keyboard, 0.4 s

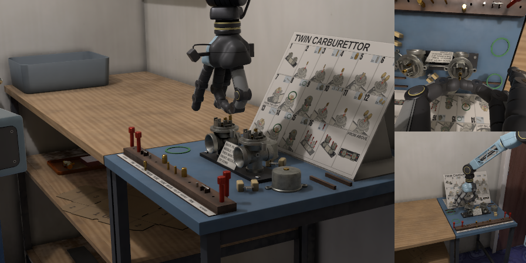R 65 320 1470, 1 100 -2, -46 2 89, 0, tips 0 -12 158, 30 109 169, 0 7 160, -30 108 169. Base. Camera 1232, -1 24 97, 100 3 0

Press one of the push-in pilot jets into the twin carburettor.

> r2 thumb 0 -4 1 index 0 -8 4 middle 0 6 3 ring 0 -8 5
